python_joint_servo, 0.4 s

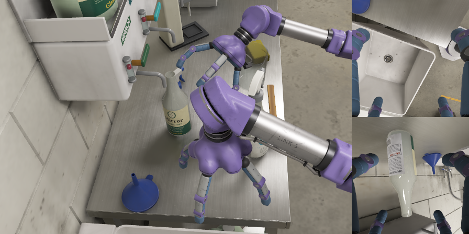R joints 32 40 71 -123 76 70, 788 -470 182, 72 48 -50, -2 73 68, 164, tips 0 -92 179, 92 0 179, 0 92 179, -92 0 179. L joints 79 -24 31 52 -144 138, 738 -34 266, 0 0 -100, -51 -86 0, 195, tips 0 110 179, 110 0 179, 0 -110 179, -110 0 179. Camera 728 505 1093, 11 -67 -73, -99 -3 -13
right.servo_j([0.557, 0.689, 1.233, -2.149, 1.331, 1.218])
right.gripper.move(0.164)
right.move_thumb(0.000, -0.092, 0.179)
right.move_index(0.092, 0.000, 0.179)
right.move_middle(0.000, 0.092, 0.179)
right.move_ring(-0.092, 0.000, 0.179)
left.servo_j([1.377, -0.411, 0.540, 0.912, -2.510, 2.407])
left.gripper.move(0.195)
left.move_thumb(0.000, 0.110, 0.179)
left.move_index(0.110, 0.000, 0.179)
left.move_middle(0.000, -0.110, 0.179)
left.move_ring(-0.110, 0.000, 0.179)

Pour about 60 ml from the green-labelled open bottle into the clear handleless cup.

right.servo_j([0.569, 0.653, 1.200, -2.156, 1.279, 1.208])
right.gripper.move(0.165)
right.move_middle(0.000, 0.093, 0.179)
left.servo_j([1.377, -0.410, 0.541, 0.914, -2.511, 2.408])
